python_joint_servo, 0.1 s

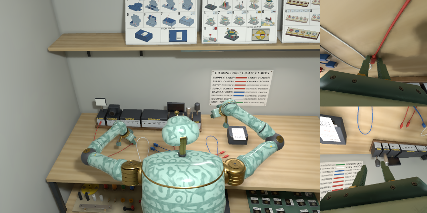R joints 104 57 -56 122 108 -105 75, 562 -220 270, 66 22 -72, -33 94 -1, 40. L joints 84 61 -71 94 105 -77 13, 615 316 15, 33 -28 -90, 64 77 -1, 22. Torso joints 187. Base. Camera -775 37 1262, 82 5 -57, 3 -100 -4
right.servo_j([1.820, 0.991, -0.972, 2.121, 1.893, -1.835, 1.309])
right.gripper.move(0.040)
left.servo_j([1.464, 1.056, -1.238, 1.635, 1.840, -1.343, 0.219])
left.gripper.move(0.022)
torso.move(0.187)
base.move(0.000, 0.000, 0.000)

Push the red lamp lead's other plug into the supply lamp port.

right.servo_j([1.820, 0.991, -0.972, 2.120, 1.893, -1.836, 1.309])
left.servo_j([1.462, 1.054, -1.238, 1.632, 1.838, -1.341, 0.216])
left.gripper.move(0.000)
base.move(0.000, 0.000, -0.001)
